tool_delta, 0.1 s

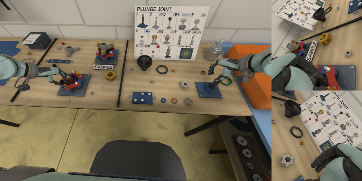R 344 379 303, 0 100 0, -28 0 96, 25, tips 13 21 105, 18 58 106, 4 58 105. L -372 437 317, 0 100 0, -68 0 -73, 13, tips 13 -25 104, 18 -50 106, 3 -52 106. Base. Camera 542, -1 86 52, 100 1 0

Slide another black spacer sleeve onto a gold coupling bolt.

R500500500500500500501t500500500i500500500m500500500 L500500514500500500487t500492498i499506498m500504499 B500500500
